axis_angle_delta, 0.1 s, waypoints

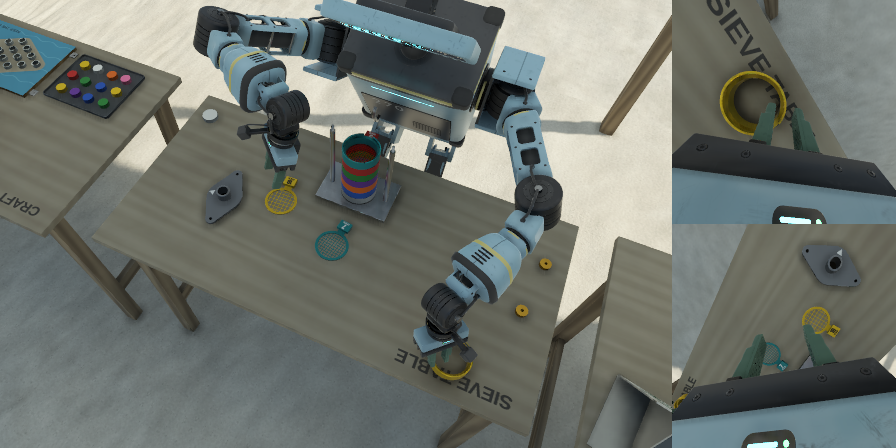R 502 -204 258, 18 -19 -97, -70 -71 1, 53. L 696 317 73, 18 18 -97, 70 -72 -1, 24. Base. Camera 1116 240 1241, -48 -21 -85, -42 91 1

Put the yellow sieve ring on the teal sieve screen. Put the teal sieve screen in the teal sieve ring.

right position: -0.5 1.2 -1.5; rotation: 0.05 0.09 0.99 11.1
left position: 0.0 -0.1 -1.0; rotation: -0.10 0.02 -1.00 0.9
base: 0.0 0.0 0.0
